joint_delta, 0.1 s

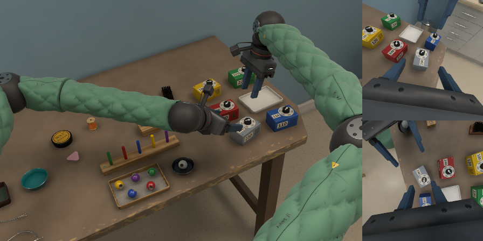R joints 108 27 -109 67 -57 89 77, 947 -152 190, -19 16 -97, 65 76 0, 42. L joints 94 26 -97 107 -140 58 -107, 853 -110 130, 73 -35 -59, -44 -90 0, 84. Torso joints 556. Camera 32 -367 927, 66 33 -68, 39 -92 -7

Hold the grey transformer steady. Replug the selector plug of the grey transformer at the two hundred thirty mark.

R500501500501500500500500
